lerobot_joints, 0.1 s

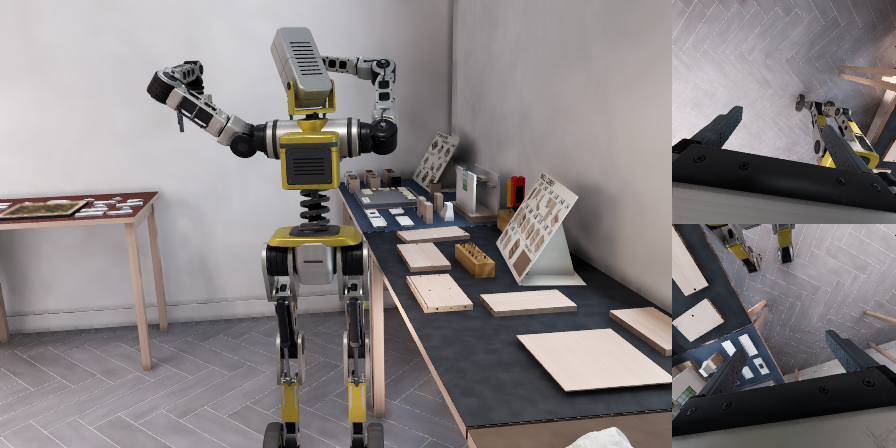R joints 131 5 -90 83 -50 98 -99, 339 48 1254, 0 0 -100, 1 100 0, 110. L joints 20 128 -6 102 128 -98 6, 291 447 1237, 0 0 -100, 0 -100 0, 110. Torso joints 463. Base. Camera -1865 -198 1432, 97 7 -25, 6 -100 -3
{"right_j1.pos": 130.6, "right_j2.pos": 5.2, "right_j3.pos": -90.3, "right_j4.pos": 82.7, "right_j5.pos": -50.0, "right_j6.pos": 97.8, "right_j7.pos": -99.4, "right_grip.pos": 100, "left_j1.pos": 19.8, "left_j2.pos": 127.7, "left_j3.pos": -6.0, "left_j4.pos": 101.6, "left_j5.pos": 128.4, "left_j6.pos": -97.9, "left_j7.pos": 5.6, "left_grip.pos": 100, "t1.pos": 462.7, "forward.pos": 0.0, "left.pos": 0.0, "turn_left.pos": 0.0}

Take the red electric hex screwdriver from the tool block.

{"right_j1.pos": 130.2, "right_j2.pos": 7.4, "right_j3.pos": -91.5, "right_j4.pos": 81.0, "right_j5.pos": -50.7, "right_j6.pos": 98.0, "right_j7.pos": -97.8, "right_grip.pos": 100, "left_j1.pos": 19.7, "left_j2.pos": 127.8, "left_j3.pos": -5.9, "left_j4.pos": 101.6, "left_j5.pos": 128.4, "left_j6.pos": -97.9, "left_j7.pos": 5.6, "left_grip.pos": 100, "t1.pos": 462.7, "forward.pos": -0.1, "left.pos": 0.0, "turn_left.pos": 0.0}
